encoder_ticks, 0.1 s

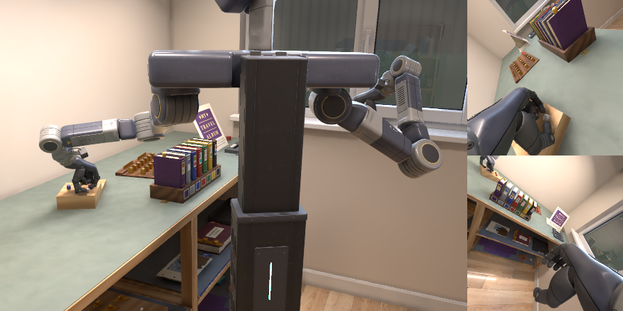R joints 99 63 -42 107 99 -105 -37, 323 -415 290, 14 0 -99, 78 62 11, 50, tips 15 14 124, 21 79 125, 4 79 125, -13 80 122, -27 82 109. L joints 21 67 89 72 -39 -107 -126, 392 509 53, 0 0 -100, -82 57 0, 9, tips 18 -30 107, 18 -64 108, 7 -44 74, -10 -40 66, -21 -39 60. Torso joints 632. Base. Camera -1059 224 590, 95 -14 -28, -14 -99 2
3174,2762,1566,3261,3175,859,1628,50,15,14,124,21,79,125,4,79,125,-13,80,122,-27,82,109,2286,2814,3066,2868,1605,832,614,9,18,-30,107,18,-64,108,7,-44,74,-10,-40,66,-21,-39,60,632,0,0,2048

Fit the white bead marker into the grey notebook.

3174,2762,1566,3261,3175,859,1628,50,15,14,124,21,80,125,4,79,125,-13,80,122,-27,82,109,2287,2806,3069,2864,1611,840,612,9,18,-29,107,18,-64,108,7,-43,74,-10,-40,66,-21,-39,60,632,0,0,2048
